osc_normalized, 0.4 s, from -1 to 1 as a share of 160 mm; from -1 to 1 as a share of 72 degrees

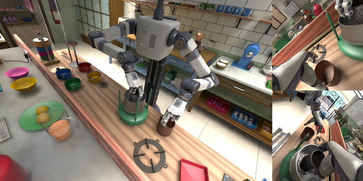R 477 162 197, 1 -2 -100, 27 96 -1, 58, tips 15 10 125, 24 83 125, 6 83 125, -10 43 56, -22 42 51. L 448 395 128, 0 0 -100, -99 10 0, 96, tips 15 12 123, 24 -105 124, 6 -106 125, -10 -40 66, -21 -39 60. Base. Camera 948 474 688, -65 -42 -64, -60 79 9

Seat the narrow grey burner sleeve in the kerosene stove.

[0.000, 0.001, -0.076, 0.000, 0.000, 0.000, 0.09, 0.000, 0.000, 0.000, 0.000, 0.000, 0.000, 0.000, 0.000, 0.000, 0.000, 0.000, 0.000, 0.000, 0.000, 0.000, 0.000, 0.000, 0.000, 0.000, 0.000, 0.000, -1.00, 0.000, 0.000, 0.000, 0.000, 0.000, 0.000, 0.000, 0.000, 0.000, 0.000, 0.000, 0.000, 0.000, 0.000, 0.000, 0.000, 0.000, 0.000]
